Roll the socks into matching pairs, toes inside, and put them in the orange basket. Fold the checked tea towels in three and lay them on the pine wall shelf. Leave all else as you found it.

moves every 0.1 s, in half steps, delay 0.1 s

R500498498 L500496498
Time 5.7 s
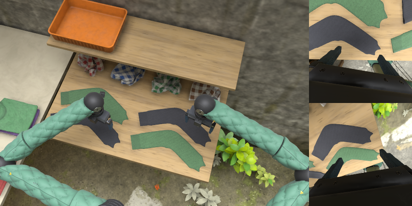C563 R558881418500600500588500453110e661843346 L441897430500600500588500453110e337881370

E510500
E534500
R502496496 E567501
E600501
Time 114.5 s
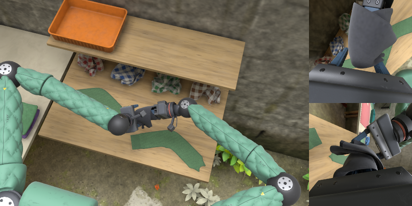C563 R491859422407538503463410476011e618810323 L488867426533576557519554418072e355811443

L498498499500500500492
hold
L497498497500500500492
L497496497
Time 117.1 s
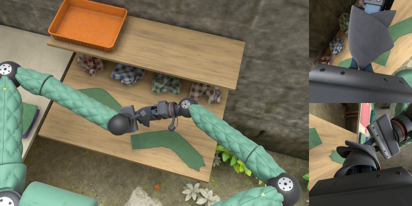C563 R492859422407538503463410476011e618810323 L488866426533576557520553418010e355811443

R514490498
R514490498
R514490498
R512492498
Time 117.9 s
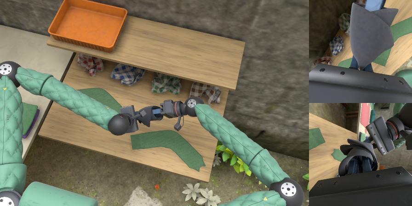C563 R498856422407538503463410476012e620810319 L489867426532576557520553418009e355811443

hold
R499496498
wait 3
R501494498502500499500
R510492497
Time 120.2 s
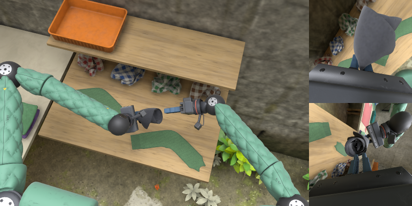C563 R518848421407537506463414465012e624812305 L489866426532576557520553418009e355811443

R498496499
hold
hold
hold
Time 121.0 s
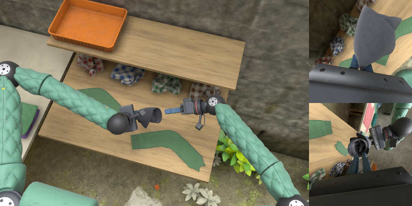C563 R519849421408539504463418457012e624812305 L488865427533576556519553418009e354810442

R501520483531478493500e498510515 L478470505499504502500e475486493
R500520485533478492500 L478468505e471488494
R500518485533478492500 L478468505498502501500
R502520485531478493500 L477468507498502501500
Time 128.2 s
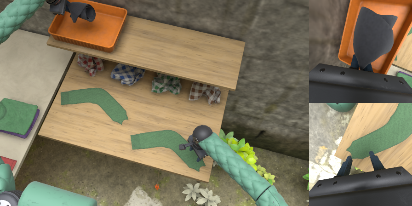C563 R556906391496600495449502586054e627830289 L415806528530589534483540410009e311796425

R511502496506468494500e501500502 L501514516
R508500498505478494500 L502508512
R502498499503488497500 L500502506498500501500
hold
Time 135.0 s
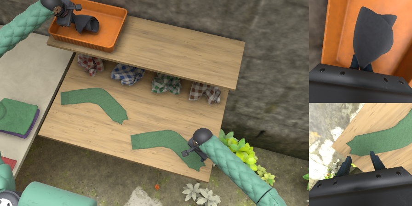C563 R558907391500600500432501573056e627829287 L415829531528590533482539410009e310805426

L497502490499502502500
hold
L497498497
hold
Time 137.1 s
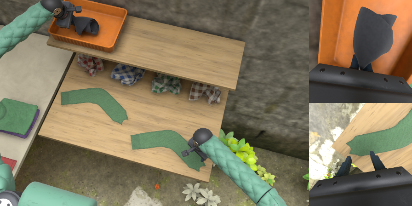C563 R558907391500600500432501573056e627829287 L415831530528590533481539410009e309805426

hold
hold
L499498498
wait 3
L497496497500500500506
hold
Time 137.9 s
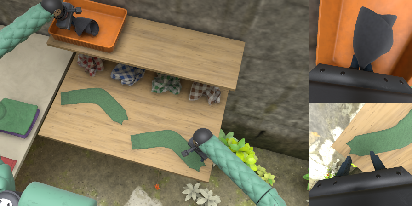C563 R558907391500600500432501573056e627829287 L415832529528590533481539410009e308806425

L498496499500500500510
L499496498500500500507
L498494499500500500508
hold
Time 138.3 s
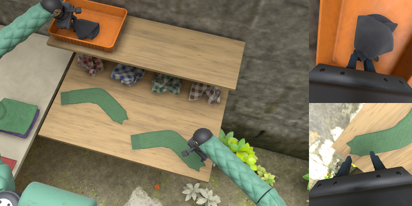C563 R558907391500600500432501573056e627829287 L415832529528590533481538410019e308806425

L496492499500500500516
L491492499
L487490500500500500504
L482490501
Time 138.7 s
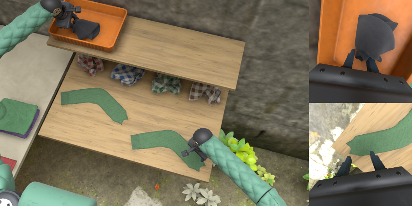C563 R558907391500600500432501573056e627829287 L414831529527590533481538410033e308805425

L480488502500500500503
L479486500
L481482500501500498504
L485478498
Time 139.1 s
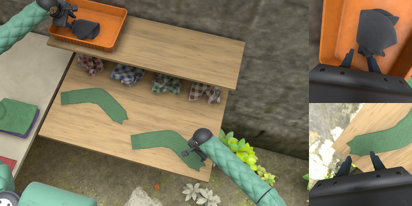C563 R558907391500600500432501573056e627829287 L410829530527591532481538410040e307805424

L487472498500500500503
L488464495e514484506
L488456495500500500503
L488446493
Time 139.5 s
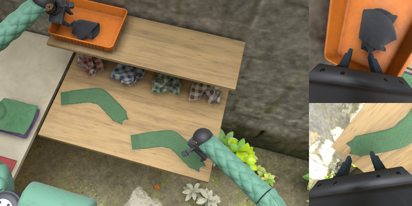C563 R558907391501600500432501573056e627829287 L408824530528590533481539410047e306803423

L489440493500500500503
L491436492
L493436492e521474506
L495446491
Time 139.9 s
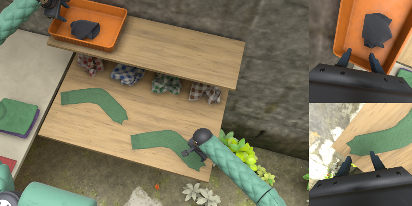C563 R558907391500600500432501573056e627829287 L406812529528590533481539410053e306799423

L498460492
L498480494
L498492499500500500503
L498498499
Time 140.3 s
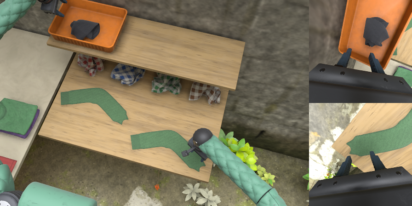C563 R558907391500600500432501573056e627829287 L405804528528590533481539410053e307796423

hold
hold
hold
hold
L501498477498494501500
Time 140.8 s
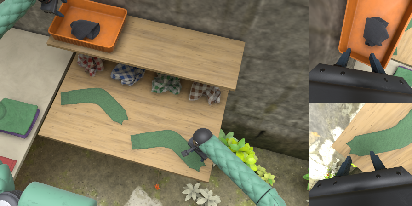C563 R558907391500600500432501573056e627829287 L405804528528590533481538410056e307796423

L504498453496490501497
L510500424492484502500
L513502406490480503500e489490491
L517504399489476504500e488488489
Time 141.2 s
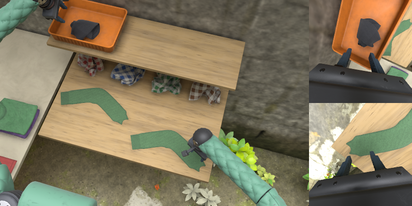C563 R558907391500600500432501573056e627829287 L407805517524592532489535407053e304795421

L518504400489476504500e496490495
L520510402487476504500e502492499
L523512405487476504497
L527510410487476504500
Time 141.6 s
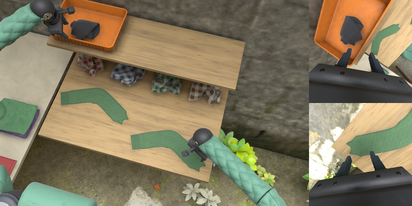C563 R558907391500600500432501573056e627829287 L412807497516595528505528404049e300793417

L529512416487476504500
L531516417489474504500
L532520421488470502500e522490512
L534526425487468500500e522490512
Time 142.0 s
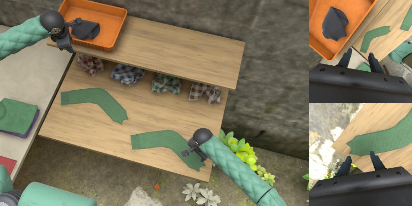C563 R558907391500600500432501573056e627829287 L417809482510597523520521404050e301791417

L537534424487468500500e526494515
L539544423489468499500
L540552425490466501500
L541558429490466501500
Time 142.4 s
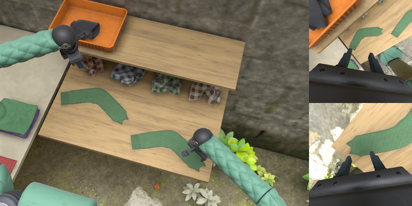C563 R559907391500600500432501573056e627829287 L426817466505598518542514410050e305789419

L544562430489468499500
L542564433489468499500e537510524
L541566437489468499500e541510525
L545568440489466499500e549514529
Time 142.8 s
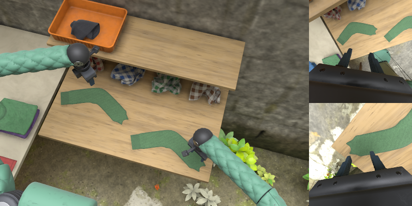C563 R559907391500600500432501573056e627829287 L436832450501599510565507424050e311791423

L548570444489466499500e549520531
L547568450489468499500e554522532
L547566456489468499500e556524531
L548568460491470499500e557524531
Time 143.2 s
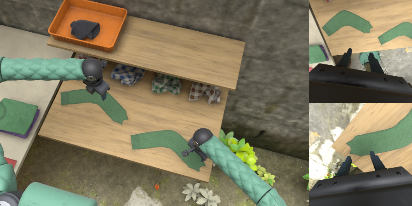C563 R559907391500600500432501573056e627829287 L447847439499600503581502442050e319793429

R498498499500500500497 L550568464496472499500
R499500498 L550564466499474498500
R499500496500500500496 L555566467499476498500
R499502496 L555568467500476500500
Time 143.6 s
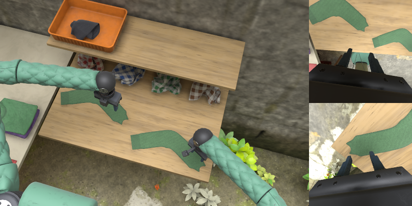C563 R559907391500600500432501573052e627829287 L458862432499600500591501459050e331797434

R499504498 L555572469500476500500e571528526
R499506498 L554570471501476498500
R499506496502500499497 L552574472501476498500
R499508496 L552576472500476500500
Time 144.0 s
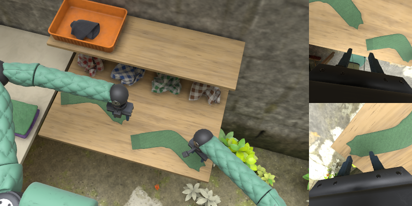C563 R559909390500600499432501573052e627830287 L469875427499600500597501474050e344802439

R499510496 L550578472500476500500
R499512498 L547578477502476499500e565542516
R499512498500500500497 L542576481501476498500
R498512499 L537578483499476498500
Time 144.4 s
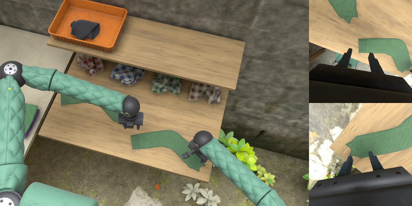C563 R559912390500600500432500573046e627831287 L481894421499600500600501494050e359811443

R498516499 L533582484499476498500
R498526499 L526586490500482500500e550558506
R498534499 L520582492502488499500e543552504
R498532499e499506517 L517568493502492499500e535546500
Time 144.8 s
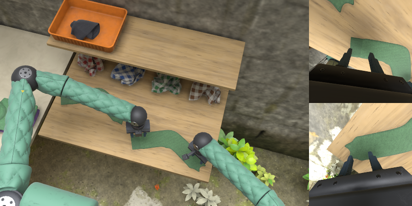C563 R559917390500600500432500573046e627832287 L488912419499600499600501509050e369822445

R497526497e500506513 L508552493e521540500
R498510499 L504524499499498498500e516522499
Le508514500
hold
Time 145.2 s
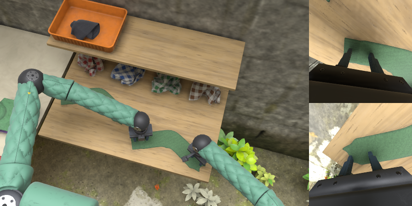C563 R559922390500600500432500573046e627833288 L490922418499600499599501512050e373828445

hold
hold
hold
R498498499
R498500499 L497500497
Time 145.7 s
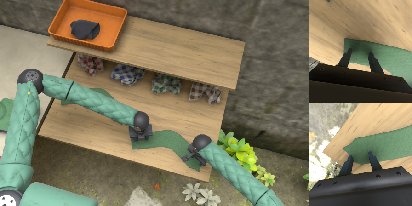C563 R559922390500600500432500573046e627834288 L490922418500600500599500512050e373828445

R498502499 L497502497
R498502499 L498504499
R498502499 L500504500
R498502499
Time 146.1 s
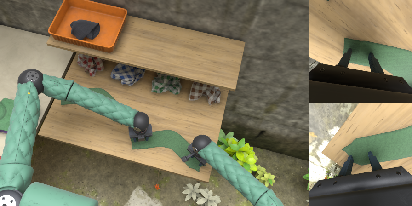C563 R559923390500600500432500573046e627834289 L490923418500600499599500512050e373829445

R498502499 L498502499
R498502499 L498502499
R498502501500500500490 L499504498502500499490
R494502502 L504504499500500500490
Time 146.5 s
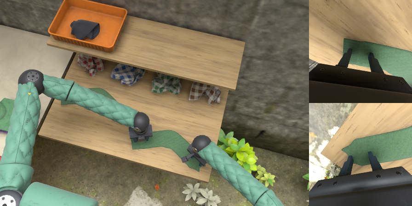C563 R559924390500600500432500573046e627834289 L490924418500600500599500512050e373829445

R493502504500500500490 L506502500500500500490
R493502504500500500493 L506502500500500500492
R493502504500500500490 L506504500500500500490
R491502505500500500493 L506502500500500500492
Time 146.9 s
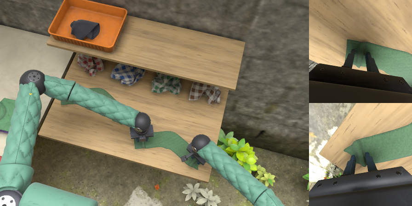C563 R558924391500600500432500573026e627835290 L492924418500600500599500512030e375830445

R491502505500500500490 L506502500500500500490
R491502505 L507504502500500500490
R491502505500500500492 L506502500500500500490
R491502505 L506502500
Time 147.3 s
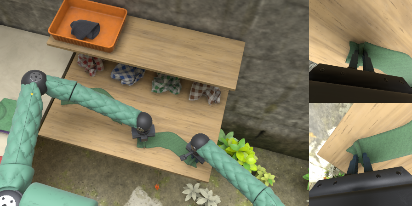C563 R557924392500600501432500573007e626835292 L494924418500600500599500512010e376830445

R491502505500500500495 L508502500500500500495
R491502505 L508502500500500500495
R492502502 L506504498
hold
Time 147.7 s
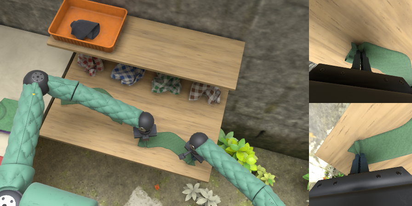C563 R556924394500600500432500573003e626835294 L495924418499600500599501511004e378830445

hold
hold
R496480499 L498482501
R492458502 L494458502
R485432507 L489432505
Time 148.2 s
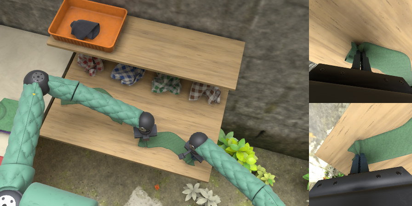C563 R556923394500600500432499573003e626835294 L496923419499600500599501511004e378830445

R478418511e500494513 L482418510e479458500
R471432513e496480535 L477432513e475462501
R464452519 L470450519
R457468530 L459472525
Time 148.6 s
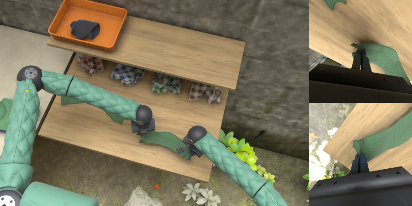C563 R553910396500600501432499573003e626831296 L493910420500600500599500512004e373821445

R446472535 L448472535
R434478543 L435478541
R427480547 L427480547e431488492
R421482549 L420482552
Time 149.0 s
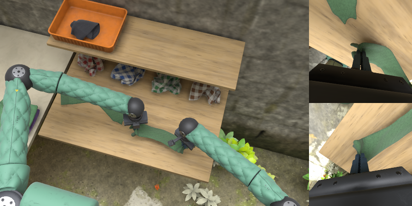C563 R543904402500600500432500573003e623830309 L485904426500600500599500512004e361819444

R416482553 L416482553
R413486556 L411486557
R413488558e452500609 L411488558e421496480
R416490555 L414492555
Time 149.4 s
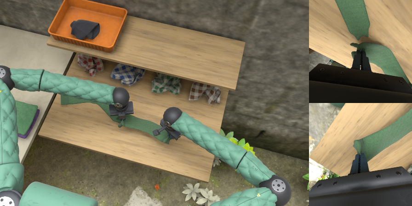C563 R524900415500600500432500573003e616830330 L465900439500600500599500512004e342816441

R416490553 L416492555
R422496547 L423496549
R426498546 L426496546e445506479
R429500547 L428500545e447502478
